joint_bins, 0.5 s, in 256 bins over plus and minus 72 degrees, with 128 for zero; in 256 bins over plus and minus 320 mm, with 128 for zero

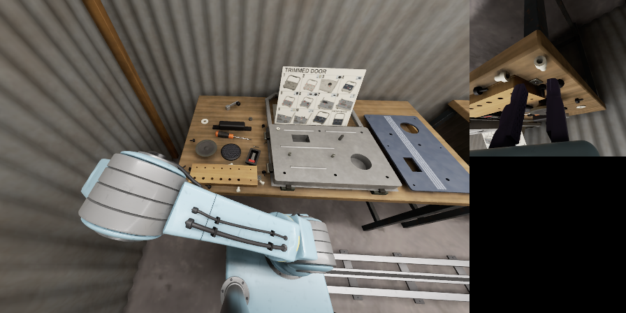R joints -87 45 -21 98 -29 49 94, 293 479 65, 39 -18 -91, 41 91 0, 24. Torso joints 488. Base. Head 0 55. Camera 12 185 664, 57 0 -82, 0 -100 0

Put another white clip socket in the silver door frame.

128 129 128 128 128 127 128 84 128 128 128 128 128 128
